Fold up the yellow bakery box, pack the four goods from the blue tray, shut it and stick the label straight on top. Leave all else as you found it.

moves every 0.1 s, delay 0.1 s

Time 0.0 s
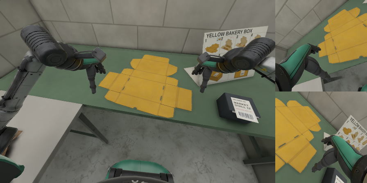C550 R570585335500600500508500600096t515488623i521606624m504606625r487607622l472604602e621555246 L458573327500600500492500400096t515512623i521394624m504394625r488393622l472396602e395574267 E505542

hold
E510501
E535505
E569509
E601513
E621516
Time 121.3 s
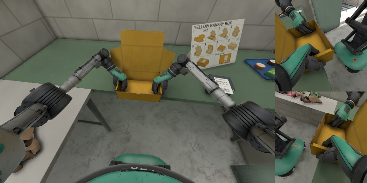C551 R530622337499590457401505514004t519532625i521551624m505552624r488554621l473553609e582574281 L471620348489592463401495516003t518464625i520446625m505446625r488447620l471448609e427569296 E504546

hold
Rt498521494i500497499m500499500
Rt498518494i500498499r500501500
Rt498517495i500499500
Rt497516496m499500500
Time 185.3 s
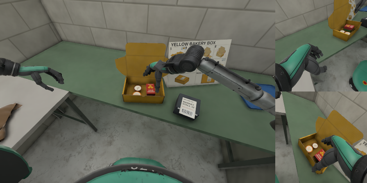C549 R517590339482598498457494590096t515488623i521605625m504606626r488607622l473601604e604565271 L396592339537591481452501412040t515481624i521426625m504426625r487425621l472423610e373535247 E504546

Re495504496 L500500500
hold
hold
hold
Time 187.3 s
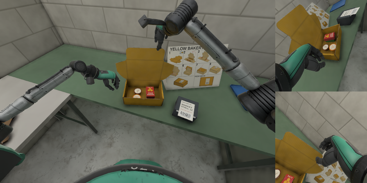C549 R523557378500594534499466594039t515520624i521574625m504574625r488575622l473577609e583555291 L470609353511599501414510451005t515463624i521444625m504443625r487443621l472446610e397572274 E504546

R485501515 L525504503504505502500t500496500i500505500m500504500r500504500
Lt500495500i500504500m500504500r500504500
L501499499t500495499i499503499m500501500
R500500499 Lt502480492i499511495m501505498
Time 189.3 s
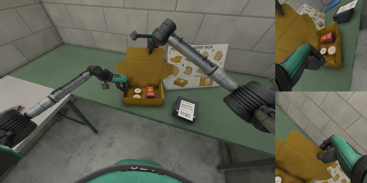C549 R517570384500594535498465594008t515535625i521558626m504558625r487555621l472560609e580559291 L478618357510599505411511456000t515458623i522449626m504450624r487449621l472447610e403576278 E504546

Rt500505500i500494500m500495500r500496500l500495500 L499511503t504467483i498519491m500507497
Ri500495500m500495500l500495500 Lt505459474i497524487m501510495
Rt502517493i500492496m500497498r501497499l500495500 L501510502t506462475i496526486
Rt504533483i499483491m500494495r501495498 Lt507463476
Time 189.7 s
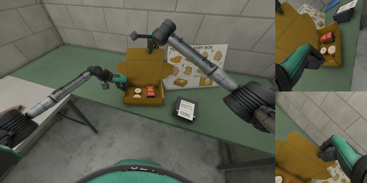C549 R517570384500594535498465594001t515537625i521554627m504552626r487552622l472554610e580559292 L478619358510599505411511456000t515453622i521448626m506452623r487453621l472450610e404576279 E504546

Rt507544472i498477486m501491493r501494497l501497499
Rt506541474i496479488l502496499
Rt505541475i494477488m501490495r501494497
Rl502496498
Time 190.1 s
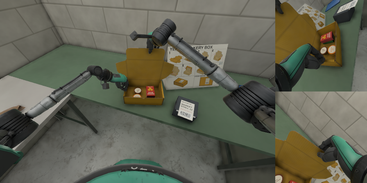C549 R517570384500594534498466594000t516540624i522553625m505552624r487551622l472553610e580559292 L478619358510599506411511456000t516453622i522448626m507451624r487453621l472451610e403576279 E504546

R500500501501501501500l502495498
R500502495506501501500
R499504488512501500500
R499506486516501500500
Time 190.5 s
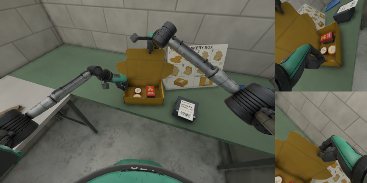C549 R517570382499591542498458591000t516540624i522552625m505552624r487551622l472553610e583562289 L478619358510599506411511456000t516453622i522448626m507451624r487453621l472451610e404576279 E504546

R499508488517501501500e515516484
R500509492518501501500
R500511496519501501500
R500513499519501501500
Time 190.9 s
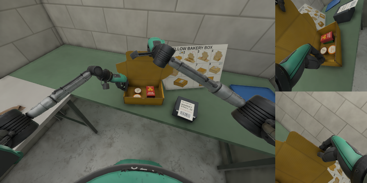C549 R517571378499577564498436577000t515540624i522552625m505552624r487551622l472554610e588568283 L478619359510599506411512456000t516453622i522448626m507451624r487453621l472451610e404576279 E504546

R500516500518502501500m500490495l504494498
R501519502518502501500e499519486
R501521503519501501500e498518486
R501523503519501502500e496519487
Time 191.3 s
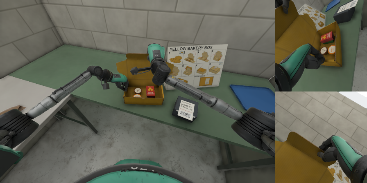C548 R517574378499556583498417556000t515541624i522552625m504552624r487552622l473553610e589575277 L478619359510599506411512456000t516453622i522448626m507451624r487453621l472451610e404576279 E504546

R501524503518501502500
R502524503518501502500r501493497l501496498
R502524503518501501500
R502526502517501501500
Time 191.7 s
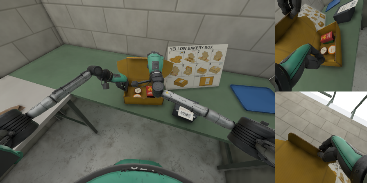C549 R517580378499532595499405532000t515540624i522552625m504552624r487551621l473551609e586582274 L478619359510599506411512456000t516453622i522448626m507451624r487453621l472451610e404576279 E504546

R502525502516500501500
R502518502510500501500t507540475r502493497l501499500
R501510502
hold
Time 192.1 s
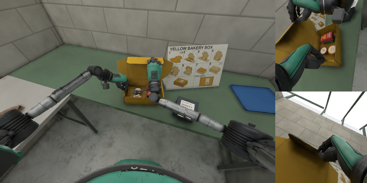C549 R517585378499516599499401516000t515540624i522551625m504552624r488551621l474550609e582584274 L478619359510599506411512456000t516453622i522448626m507451624r487453621l472451610e404576279 E504546

R502505502499500501500
Rt507541475m501491496r501494497l499500500
hold
L500501502500500500500
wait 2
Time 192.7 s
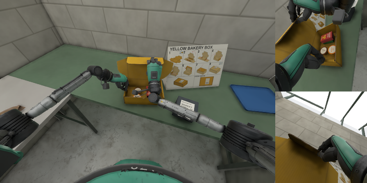C549 R517585377499516599499401516000t515540624i522551625m504552624r488551621l473550609e582584273 L478618359510599506411512456000t516452622i522448626m507451624r487453621l472451610e404576279 E504546

Li496526486r500496500l500497500
hold
L500500501
Lt505465476i496525487m497508495
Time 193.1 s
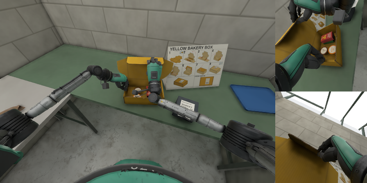C549 R517585377499516599499401516000t515540624i522551625m504552624r488551621l473550609e582584273 L478618359510599506411512456000t516452622i522448626m507451624r487450621l473448610e404576279 E504546

Li497525487
Lt504469479i497522489m498507497
Rt505532483i498482491m501493497r501496498 Lt505476484i498519491m501505498l500499500
R501500498495500501500t502512496i499494498m500498499r500499499 Lt503489491i500510496m501500500r500496501l499495500
